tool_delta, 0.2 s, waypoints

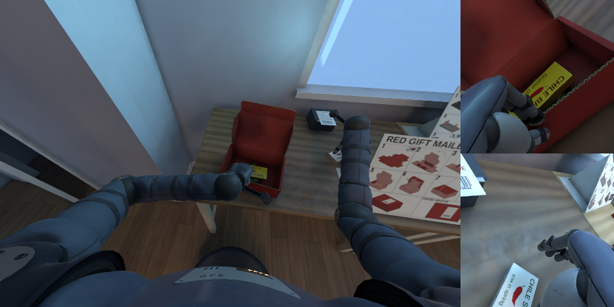R 534 542 462, 7 100 3, 91 -7 41, 96, tips 15 -12 123, 21 106 124, 4 107 125, -13 106 122, -28 105 102. L 59 549 285, 4 99 9, -41 10 -91, 0, tips 17 -41 124, 20 -53 125, 5 -52 125, -12 -51 122, -27 -51 109. Base. Head 5 52. Camera 1405, 0 79 62, 100 0 0

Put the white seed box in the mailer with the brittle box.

R498498514500500499500t500499500i500500500m500499500r500500500l499499501 L500499500500499493500t503468483i500516492m500508496r501505498l500500500 B500500500
